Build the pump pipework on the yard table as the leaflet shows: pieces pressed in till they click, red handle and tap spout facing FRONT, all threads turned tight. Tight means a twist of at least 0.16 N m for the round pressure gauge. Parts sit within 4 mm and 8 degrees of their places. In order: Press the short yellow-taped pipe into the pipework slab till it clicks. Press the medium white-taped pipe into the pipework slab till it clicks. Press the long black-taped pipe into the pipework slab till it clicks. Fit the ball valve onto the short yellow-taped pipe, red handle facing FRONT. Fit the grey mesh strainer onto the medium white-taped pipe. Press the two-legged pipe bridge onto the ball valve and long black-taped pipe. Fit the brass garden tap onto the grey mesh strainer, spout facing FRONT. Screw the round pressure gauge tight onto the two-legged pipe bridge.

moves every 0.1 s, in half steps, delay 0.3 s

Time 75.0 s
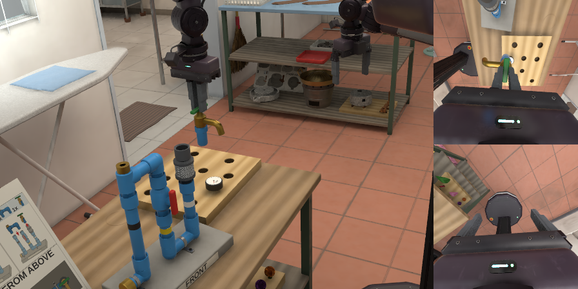C527 R593644630500600500586500551110e669613586 L479617530500600500418500557012e521523475

L479436416499502502500e544434499
L480442418
L484462427500502500500
L489486441
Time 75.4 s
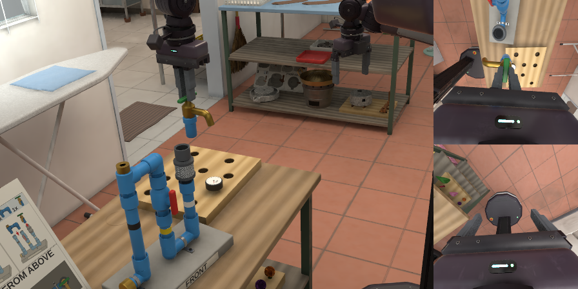C527 R593644630500600500586500551110e669613586 L475602512500600500419500559012e532507472

L493508463
L498518483
L503514497
hold
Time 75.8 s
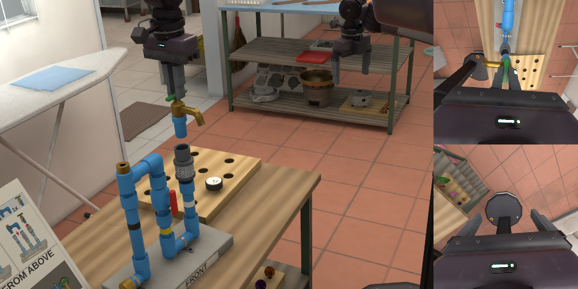C527 R593644630500600500586500551110e669612586 L471599500500600501420500559012e536504472

hold
hold
hold
hold
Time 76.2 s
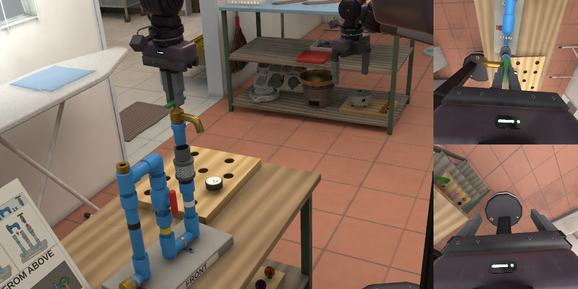C527 R593644630500600500586500551110e669612586 L471601499500600500420500559012e536504472

L504502499498500501500
L506508500
L506514500
L504518499
L502520499
